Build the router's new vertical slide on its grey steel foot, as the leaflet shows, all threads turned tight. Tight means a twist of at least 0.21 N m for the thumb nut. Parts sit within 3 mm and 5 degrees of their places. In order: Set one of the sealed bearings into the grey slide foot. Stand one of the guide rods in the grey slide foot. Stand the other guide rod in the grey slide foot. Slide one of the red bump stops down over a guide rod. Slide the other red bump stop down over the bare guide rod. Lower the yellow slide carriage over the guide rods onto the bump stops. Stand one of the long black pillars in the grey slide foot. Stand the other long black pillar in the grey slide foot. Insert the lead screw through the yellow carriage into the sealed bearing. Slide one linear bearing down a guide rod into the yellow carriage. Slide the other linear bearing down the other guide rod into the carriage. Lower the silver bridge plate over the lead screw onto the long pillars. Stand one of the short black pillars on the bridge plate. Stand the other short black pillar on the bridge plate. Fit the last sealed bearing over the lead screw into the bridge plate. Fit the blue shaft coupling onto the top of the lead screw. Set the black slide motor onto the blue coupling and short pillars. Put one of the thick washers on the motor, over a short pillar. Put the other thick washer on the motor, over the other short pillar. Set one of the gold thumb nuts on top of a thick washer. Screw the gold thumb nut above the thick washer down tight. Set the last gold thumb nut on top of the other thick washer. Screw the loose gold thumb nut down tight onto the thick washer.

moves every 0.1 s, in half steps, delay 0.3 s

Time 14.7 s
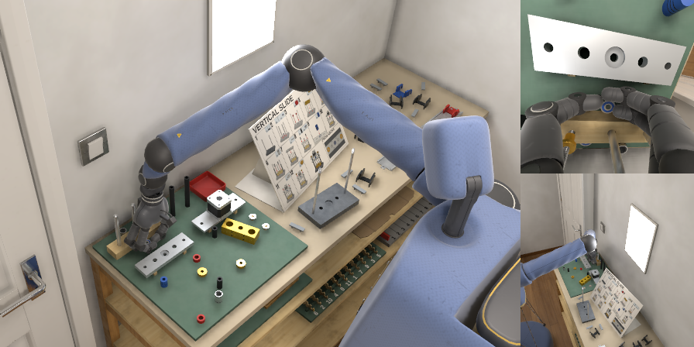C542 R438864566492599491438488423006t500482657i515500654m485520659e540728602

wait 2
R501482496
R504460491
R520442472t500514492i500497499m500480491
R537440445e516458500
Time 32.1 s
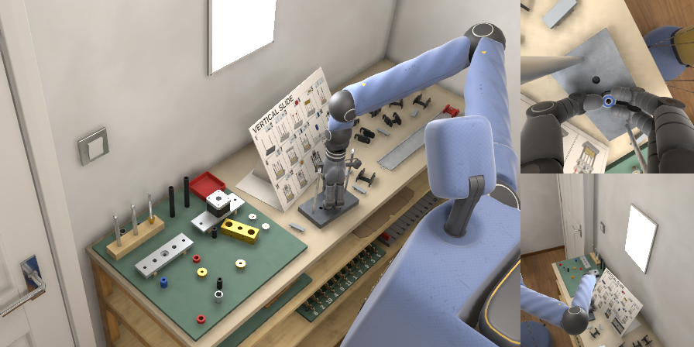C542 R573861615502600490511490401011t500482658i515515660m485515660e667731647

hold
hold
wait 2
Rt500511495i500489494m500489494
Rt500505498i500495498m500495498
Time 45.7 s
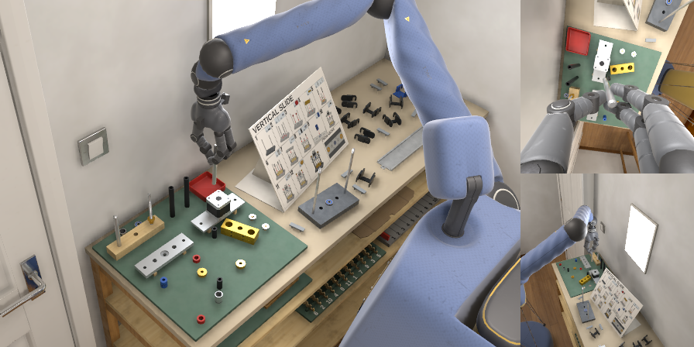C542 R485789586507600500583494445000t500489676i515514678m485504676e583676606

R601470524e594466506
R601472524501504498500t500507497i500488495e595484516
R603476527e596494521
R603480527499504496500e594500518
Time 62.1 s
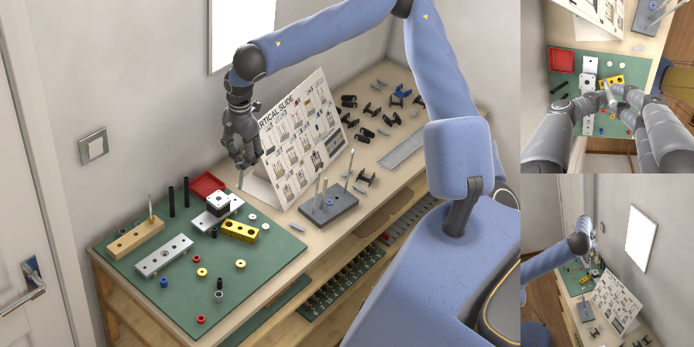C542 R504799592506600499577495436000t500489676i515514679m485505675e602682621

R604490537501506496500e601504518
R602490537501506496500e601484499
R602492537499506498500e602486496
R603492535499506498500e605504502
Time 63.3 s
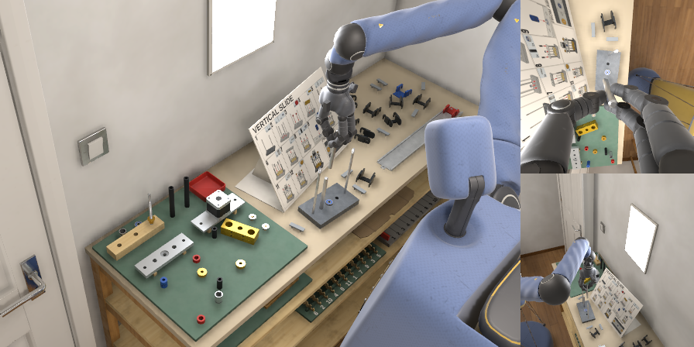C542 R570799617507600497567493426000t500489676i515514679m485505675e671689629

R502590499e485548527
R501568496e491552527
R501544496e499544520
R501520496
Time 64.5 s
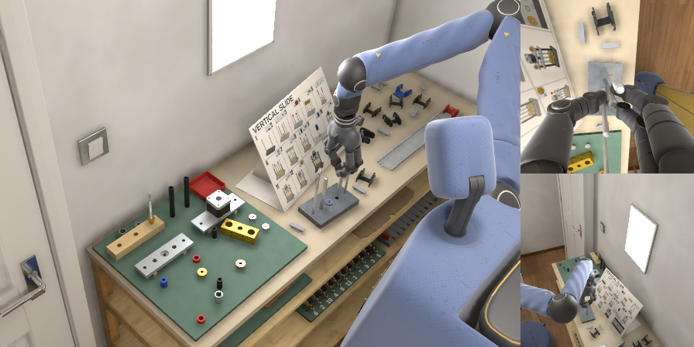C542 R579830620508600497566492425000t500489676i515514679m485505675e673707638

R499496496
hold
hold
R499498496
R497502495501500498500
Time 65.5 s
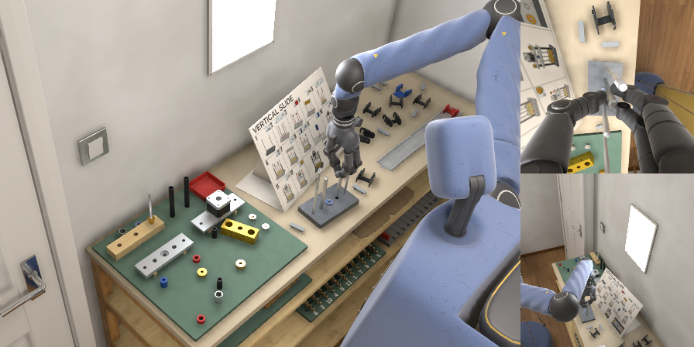C542 R578831620509600497566491425000t500489676i515514679m485505675e670707639

R501496498500500500500
R501494498
hold
hold
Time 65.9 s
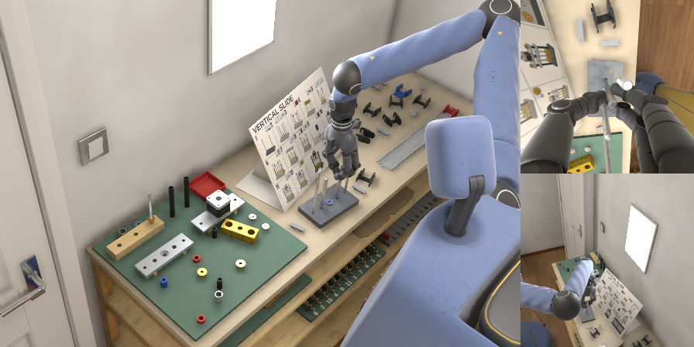C542 R577833620510599497565491425000t500489676i515513678m485505675e668707639

hold
hold
R501490496
R501486498
R504484499
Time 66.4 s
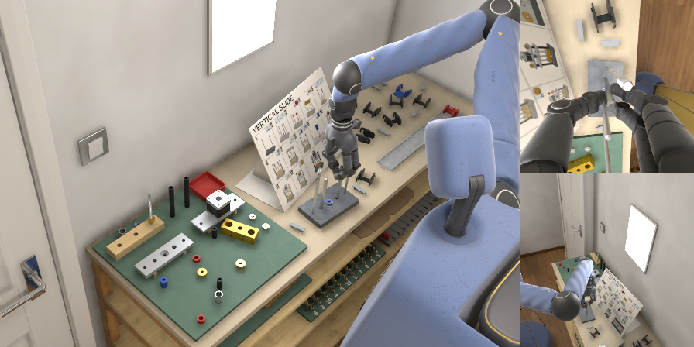C542 R577832620510599496565491425000t500488677i515513678m485505675e669707639

R506486502
hold
hold
hold
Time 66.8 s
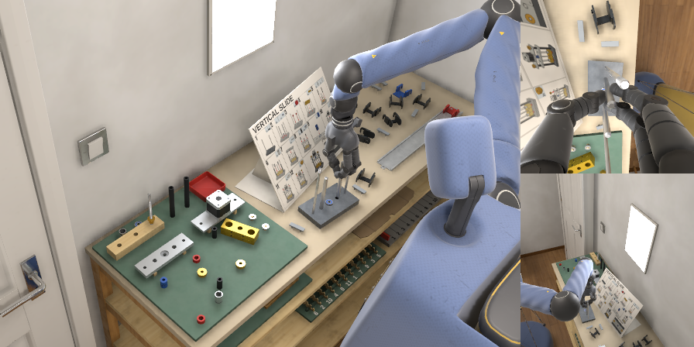C542 R578831620510599497565491425000t500488677i515513678m485505675e670707639

hold
R500500494499500502500
R500504494499500504500
R500504494499500504500
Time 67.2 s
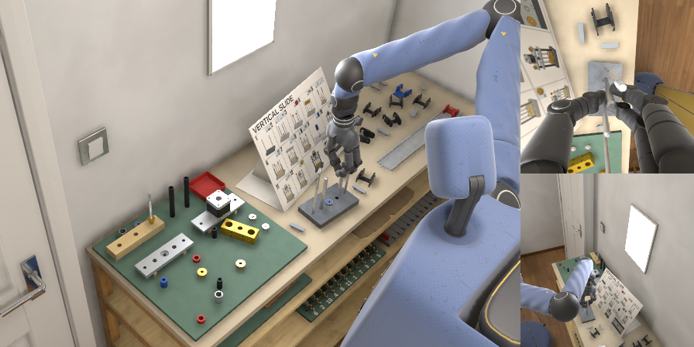C542 R578830620510599496565491425000t500488677i515513678m485505675e670707639

R500504494499500504500
R497504495
R499506496499500502500
R499506496
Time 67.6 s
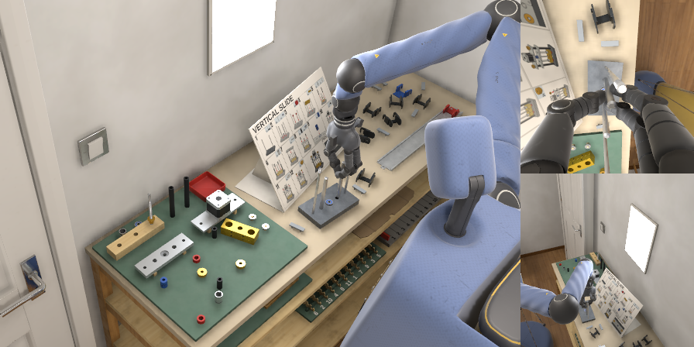C542 R578831620508600496566491425000t500488677i515513678m485505675e672708639

R501506496
R501506498
R501506498
R499506496
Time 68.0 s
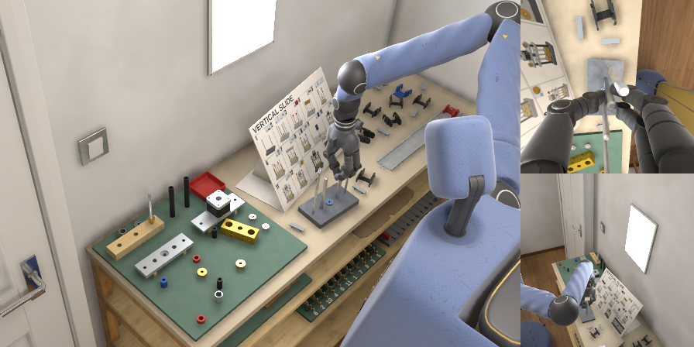C542 R578833619506600495566492425000t500488677i515513678m485505675e673710639

R499506496
R499506498
R501504498
hold
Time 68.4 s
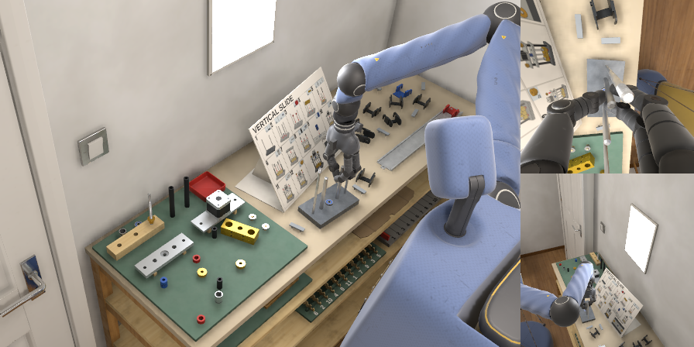C542 R578835619506600495566492425000t500488677i515513678m485505675e673711640

hold
hold
R499498496t500506498i500491496
Rt500502499i500497499
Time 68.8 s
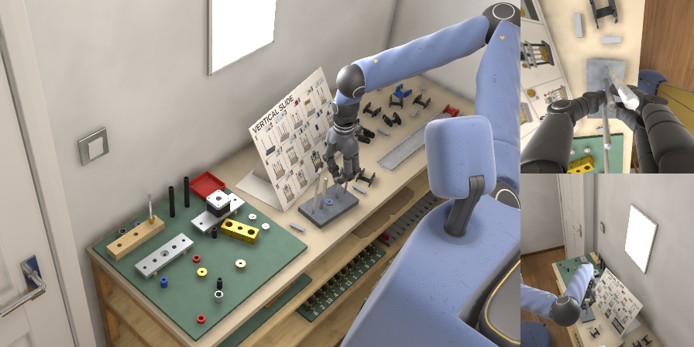C542 R578837619506600495566492425000t500488677i515513678m485505675e672712640

Rt500499500i500501500m500501500
R501498498t500498500i500502500m500503500
Rt500496500i500503500m500504500
Rt500496500i500504500m500505501
Rt500493500i500505500m500508502
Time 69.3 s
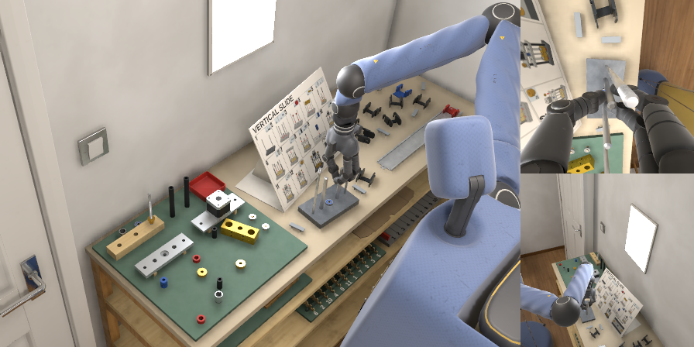C542 R578837619506600495566492425000t500487677i515515679m485505675e672712640

Rt500495499i500502499m500509502
Rt500497500
Rm500505502
Rm500503501
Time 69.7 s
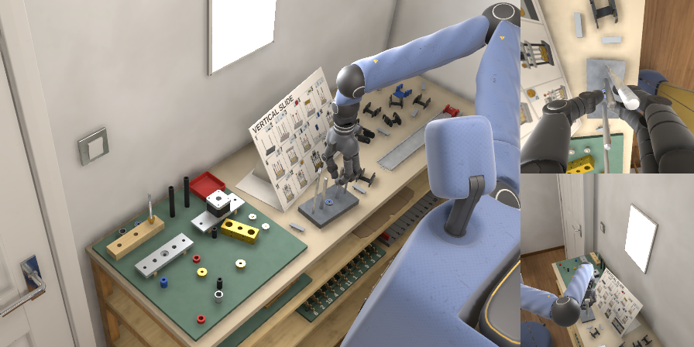C542 R578837619506600495566492425011t500481677i515519679m485511676e672712640

hold
hold
hold
hold
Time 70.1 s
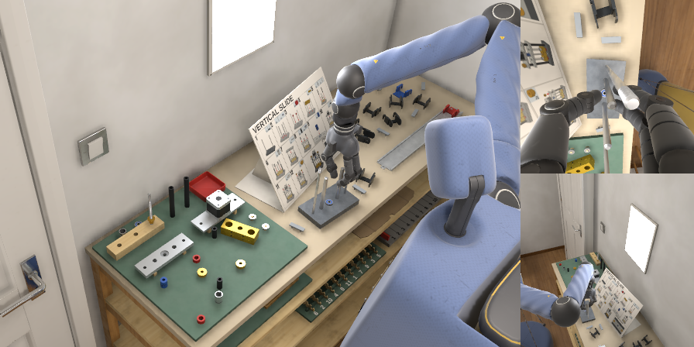C542 R578837619506600495566492425016t500480677i515518678m485518678e672712640

hold
R501476496t500495500i500506500m500506500e508490494
R501450496e516478488
R499422496e521470483
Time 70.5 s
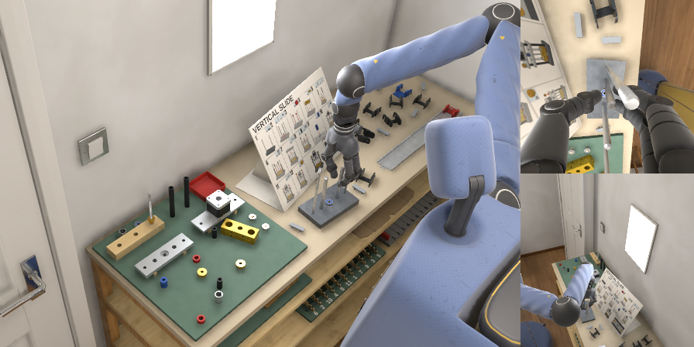C542 R578837619506600495566492425016t500480677i515518678m485518678e672712640

R499404496e522466479
R491394487e514458477
R482398475501502498500e500450477
R463416453502504499500
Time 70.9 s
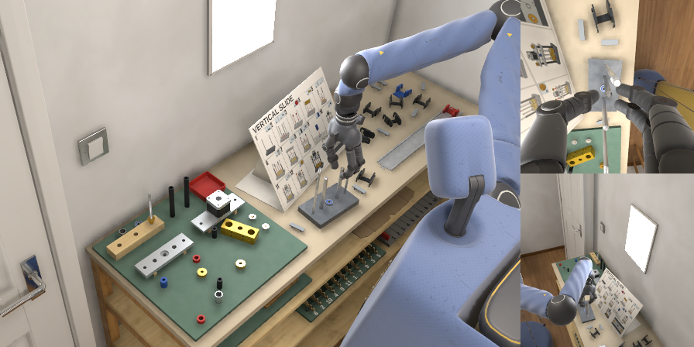C542 R578825619506600495566492425027t500475677i515524678m485524678e675707638

R445440434502506501500
R434468421500506500500e430460492
R430488418500508500500e417464495
R429502414500508500500e410474497
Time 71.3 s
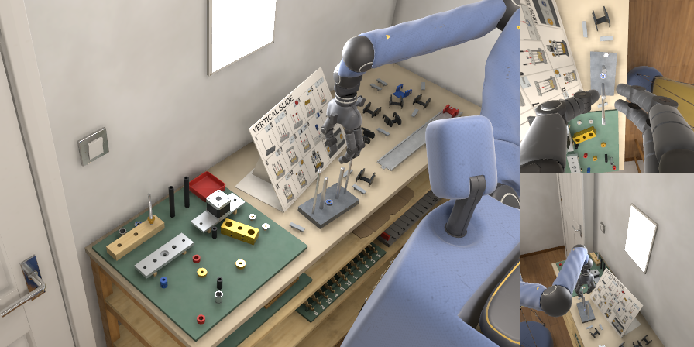C542 R572805612506600496564494424027t500475677i515524678m485524678e673696633

R429510414499508502500e407482499
R429516414499508502500e405488498
R429520414499510502500e402492495
R429526414499508504500e398500494
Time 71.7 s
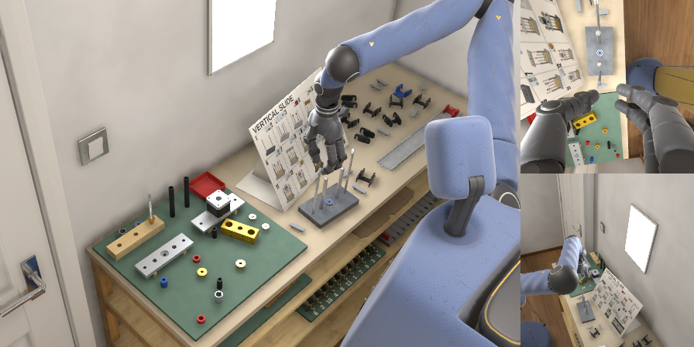C542 R557804595506600497560494420027t500475677i515524678m485524678e655687630

R431530416501508504500e397504492
R430534418501508504500e393510489
R432538418499508502500e390516486
R432538418499508502500e391518484
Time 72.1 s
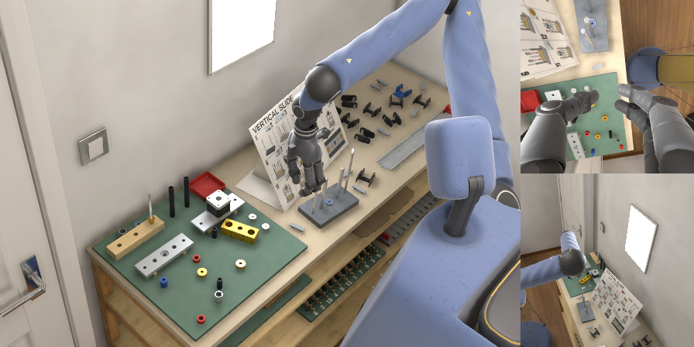C542 R542808577505600498555496416027t500475677i515524678m485524678e631683628

R432540418499508504500e390522478
R432542418499508504500e391524474
R434542419499508502500e392528470
R432542418501508502500e394530464
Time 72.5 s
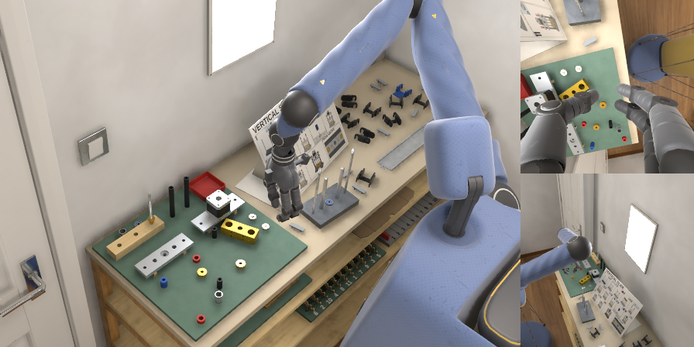C542 R527817561504600499549497413027t500475677i515524678m485524678e606684623

R432540418501508504500e399532459
R434540419501508504500e401534458
R434538421501508504500e404534455
R434540419499508502500e406538449
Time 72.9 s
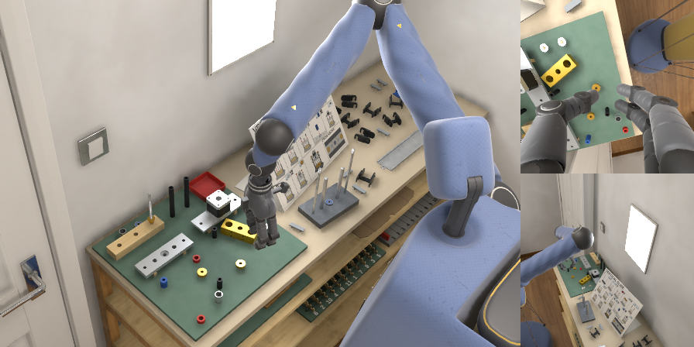C542 R513826544503600500544498410027t500475677i515524678m485524678e581688615

R434540421499508502500e411540446
R434542421501508502500e414542443
R434540421501508504500e419542440
R438538422501506504500e427540440
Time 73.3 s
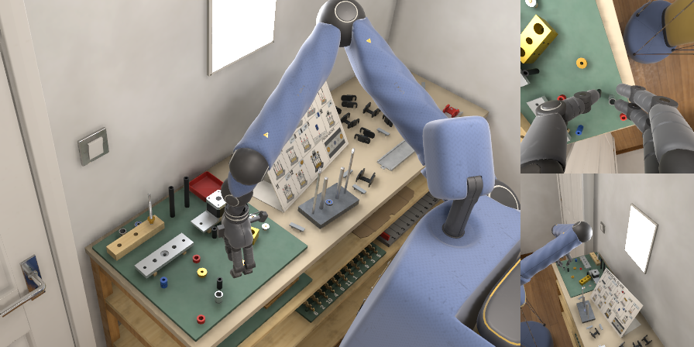C542 R498835527502600500539499408027t500475677i515524678m485524678e559694603

R444534430499506502500e436538444
R456526445499506502500
R470516463
R488506482
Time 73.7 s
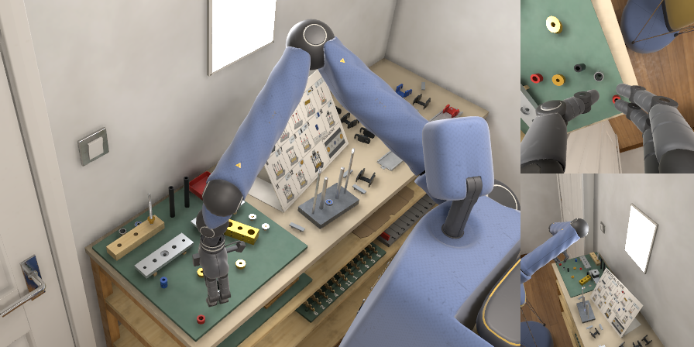C542 R484844510501600501534501406027t500475677i515524678m485524678e541702589

R497500495
hold
hold
hold
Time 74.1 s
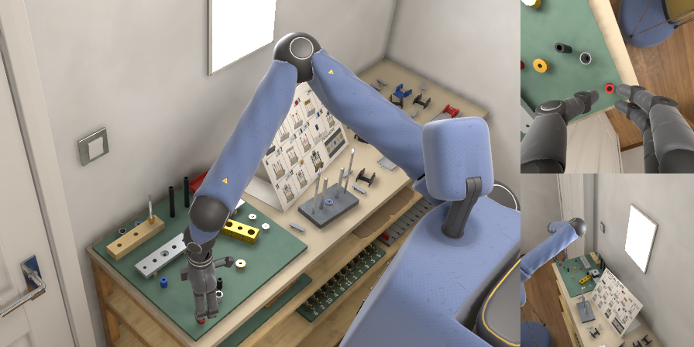C542 R479847504500600501532501405027t500475677i515524678m485524678e533707582

hold
R502516494
R500534492
R500544492
R499546496
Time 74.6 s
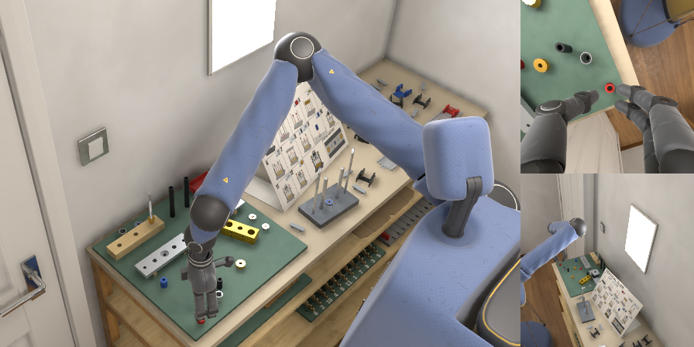C542 R479847504500600501532501405027t500475677i515524678m485524678e533707582

R501538498e488526499
R501526498e492518498
R502512499e496510499
hold
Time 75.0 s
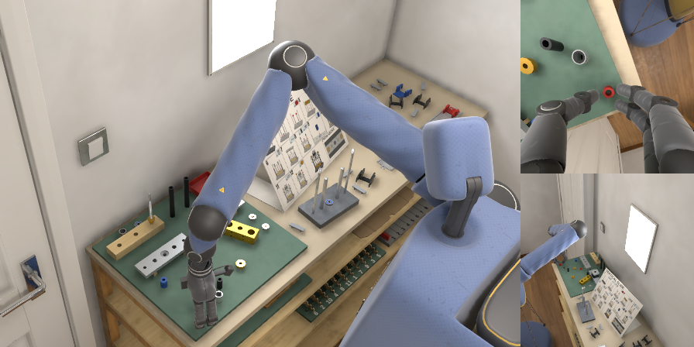C542 R479856503500600501532501405027t500475677i515524678m485524678e530714581

R502504499
hold
hold
hold
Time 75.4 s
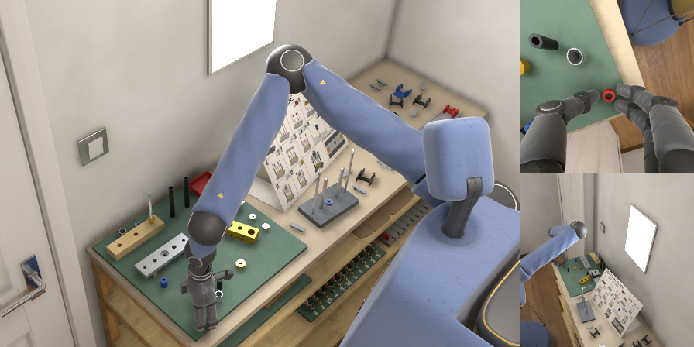C542 R479859503500600501532501405027t500475677i515524678m485524678e529715581

Rt500499500
hold
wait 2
Ri500500501
Rt500501500m500499501
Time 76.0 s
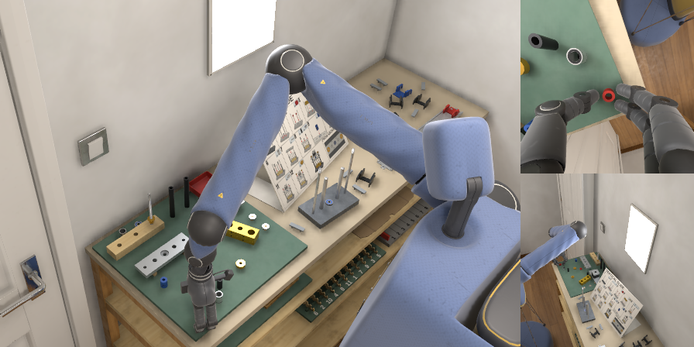C542 R479859503500600501532501405027t500474676i515524678m485524678e529715581

Rt500504500i500496500m500496500
Ri500496500
Rt500504500i500496500m500495500
Rt500504500i500496500m500496500
Rt500504500i500496500m500496500
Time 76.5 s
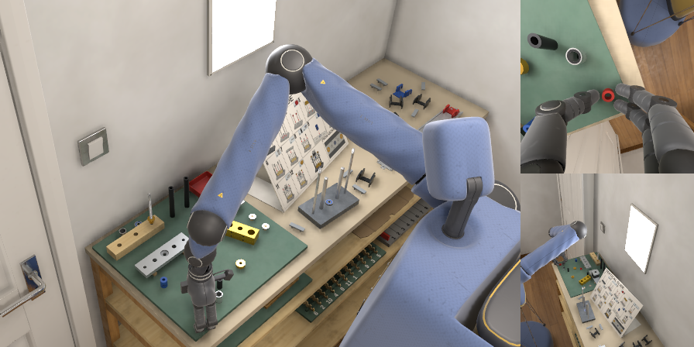C542 R479859503500600500532501405024t500476676i515522678m485522678e529715581

Rt500504500i500496500m500496500
Rt500505500i500496500m500496500
Ri500496500m500496500
Rt500505500i500496500m500496500
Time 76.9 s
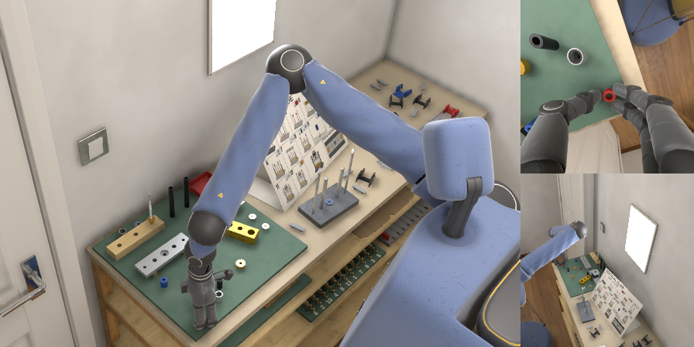C542 R478859504500600501532501405016t500479676i515518678m485517678e529715581

Rt500499500i500499500m500501500
Rt500503498m500499499
Rt500506497i500497498m500497498
Rm500496499
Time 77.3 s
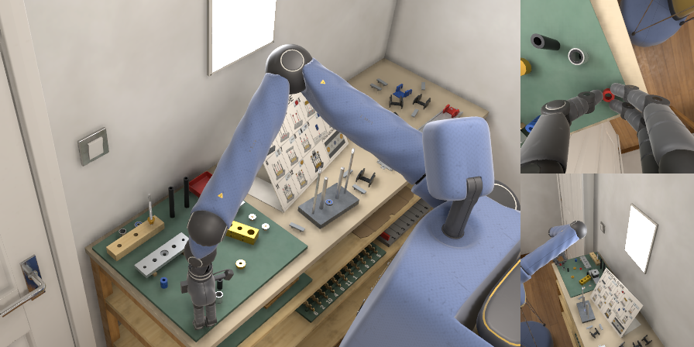C542 R478859504500600501532501405011t500481677i515514678m485514678e529715580

hold
Rt500505499
hold
hold
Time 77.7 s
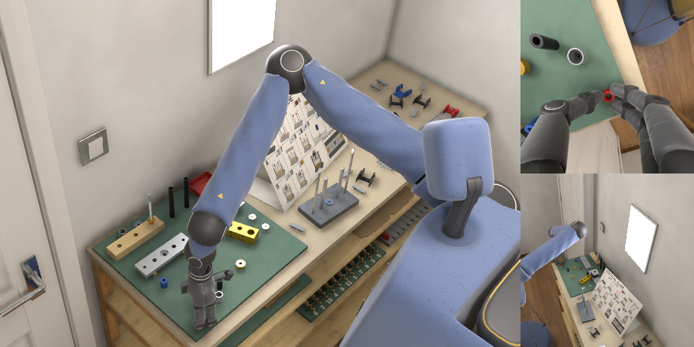C542 R479859503500600501532501405010t500482676i515514677m485514677e529715580

R502486499
R504462501
R516434517
R533414533e554440539
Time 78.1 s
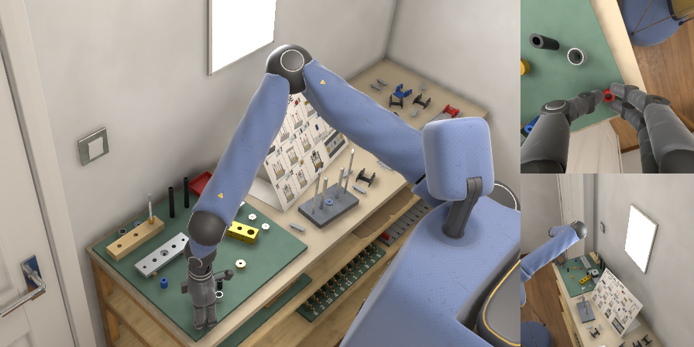C542 R479859503500600501532501405010t500482676i515514677m485514678e529715581

R545412551500502500500e569436553
R552420561e578442559
R557430566e582452565
R559436569500500500500e589456564
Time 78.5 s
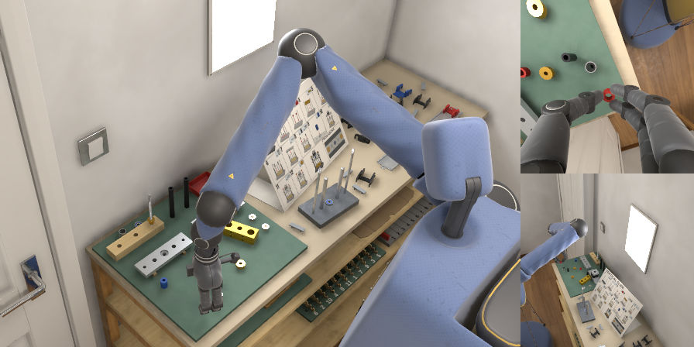C542 R483844509499600501531501405010t500482676i515514677m485514678e536706585

R558436571e593458563
R561436569e598460560
R561438569e599462555
R561438569501502498500e606466554
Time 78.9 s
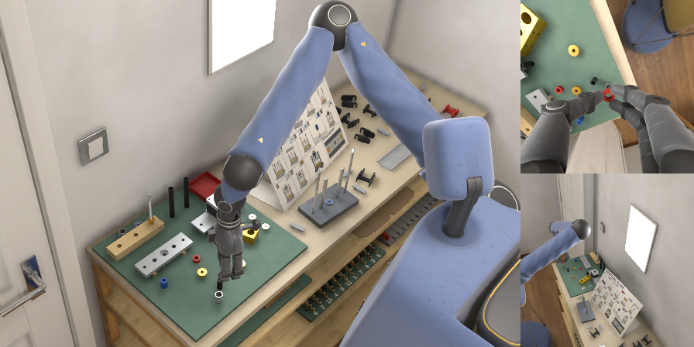C542 R495830524498600500531501405010t500482676i515514677m485514678e554695598

R559438569e609468551
R561438569501500498500e613470544
R559436569500500500500e616474538
R559436569e617478534
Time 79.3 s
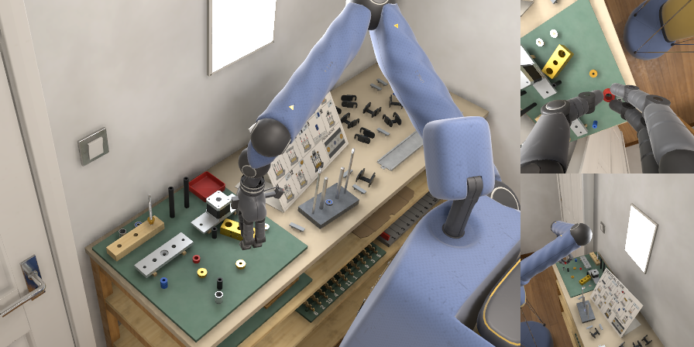C542 R509816539498600500530500405010t500482676i515514677m485514678e576686610

R561438569m500495498e616482530
R560440571e617486526
R561444574501502498500e618492524
R563448574e616498522
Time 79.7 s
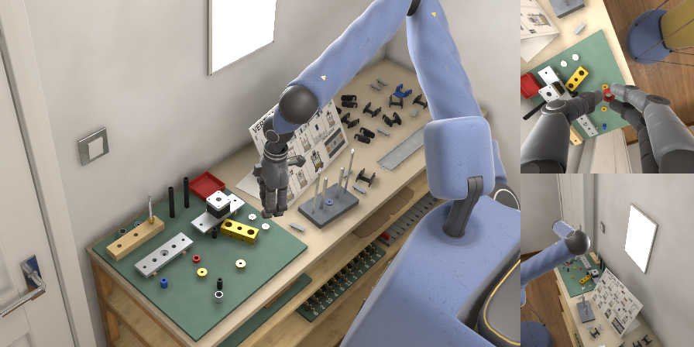C542 R522803555497600499530500405010t500482676i515514677m485514678e602680619

R565454577e617506520
R566460579500500500500e615516517
R568468582e613520517
R570476582e606524513
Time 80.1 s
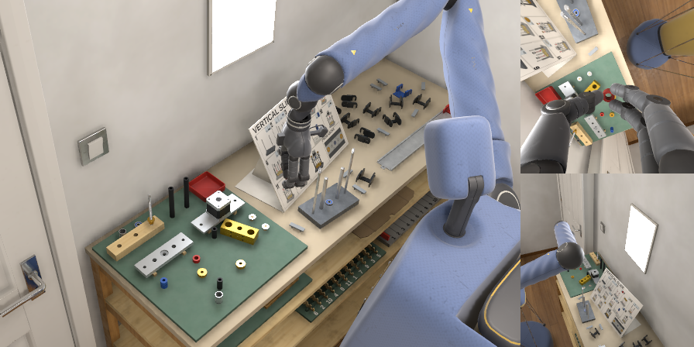C542 R535791571497600498529499404010t500482676i515514677m485514678e628678624

R570488582502502499500e604512498
R568498582e601510491
R565520577e588530504
R558546571501500498500e569554520
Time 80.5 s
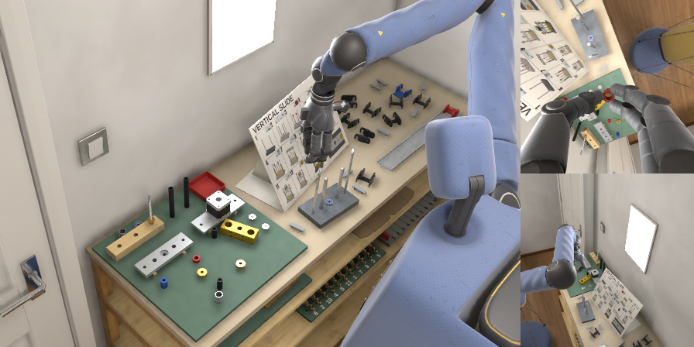C542 R550786589496600497529499404010t500482676i515514677m485514678e653682627

R542574552e542558528
R523596531e515556531
R508604510e493552533
R502600501e486550531
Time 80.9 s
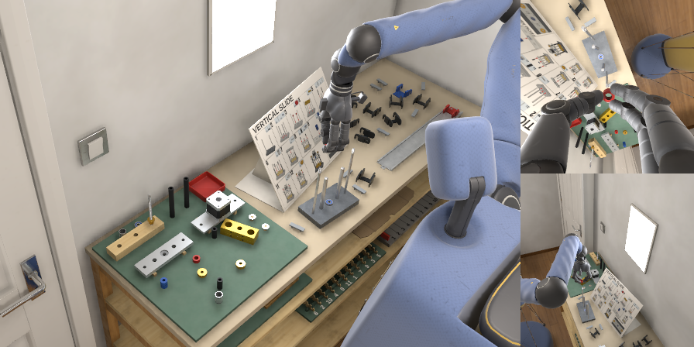C542 R564793606496600497529498404010t500482676i515514677m485514678e672688628

R501580496e490552530
R501554496e498548524
R501528496t500504499i500498500m500496499e502530515
Rt500503499i500499500m500497499e507514506
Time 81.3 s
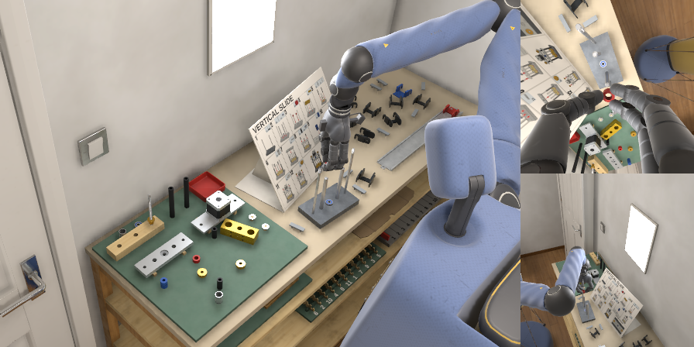C542 R566815609497600497529498404010t500482676i515514677m485514678e671698635

hold
hold
hold
R500500500
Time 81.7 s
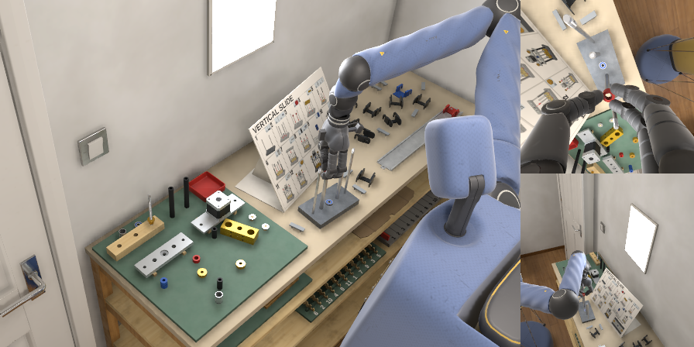C542 R566820608497600497529498404010t500482676i515515678m485514678e669704638

R499506498
R499508498
R499508498
R499508498501502502500
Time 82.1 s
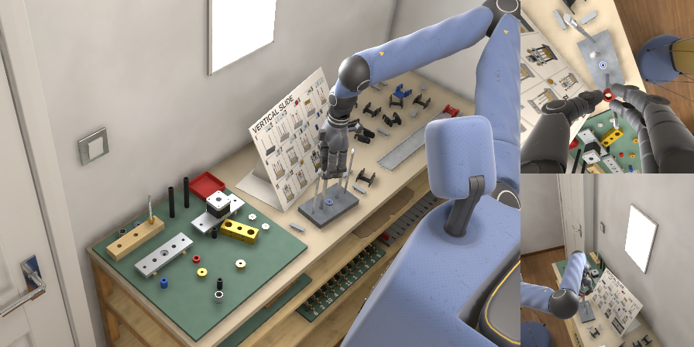C542 R566821609497600498529499404010t500482676i515515678m485514678e669704638

R499510496
R501510496500500500500
R499508496
R499504498
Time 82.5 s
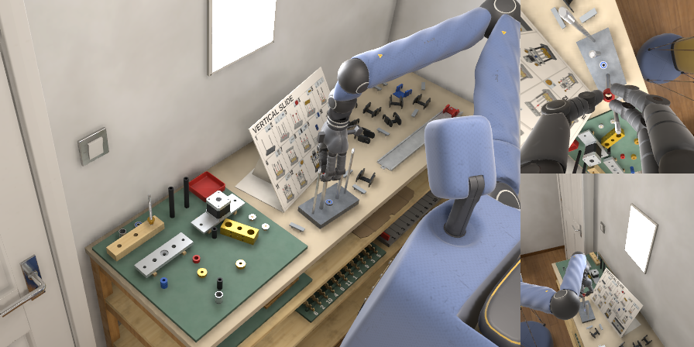C542 R566823609496600498528499404010t500482676i515515678m485514678e669706638

hold
hold
R501514496
R499532498e496518509
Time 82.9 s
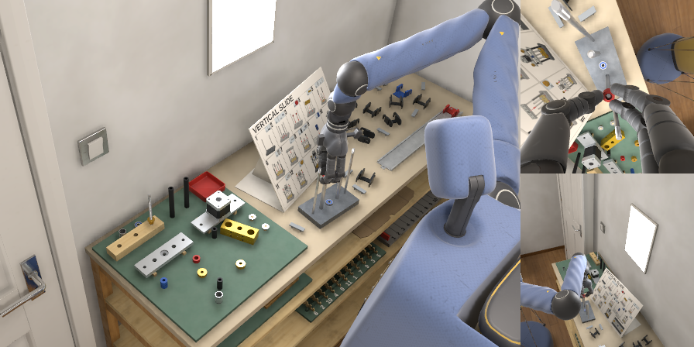C542 R566825609497600498528499404010t500482676i515515678m485514678e668707639

R501544498e493522511
R501548498
R501550496e497546518
R501550498e500562523
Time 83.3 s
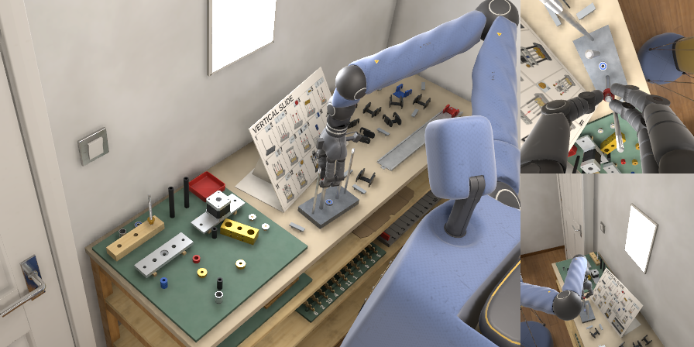C542 R566830609497600498528499404010t500482676i515515678m485514678e667708640

R501552498
R501552498
R501546498
R501542498e503546513
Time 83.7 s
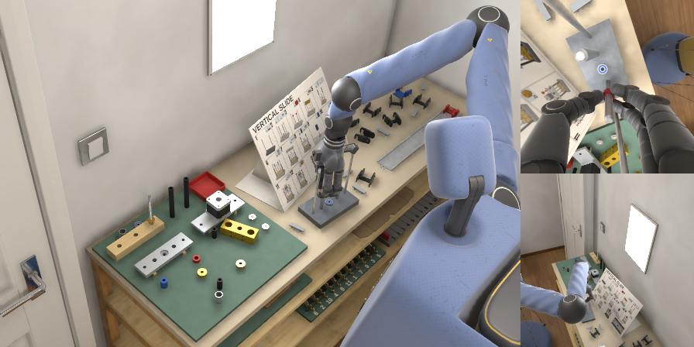C542 R566842609497600498528499404010t500482676i515515678m485514678e664716643

R501532498e507548512
R501522498e508538508
Re509522504
R499500498
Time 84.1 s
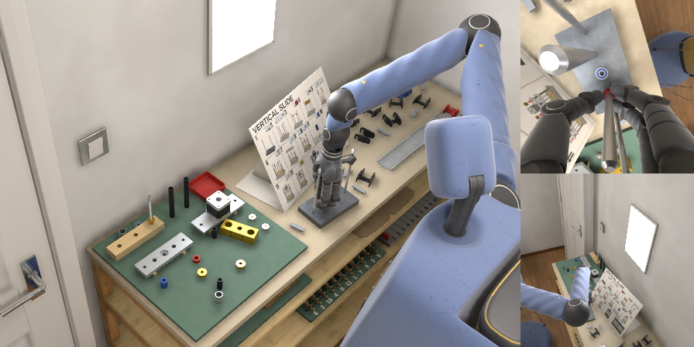C542 R566852609497600498528499404010t500482676i515515678m485514678e662724646

hold
hold
Rt500502500
Rt500501500i500499500m500499500
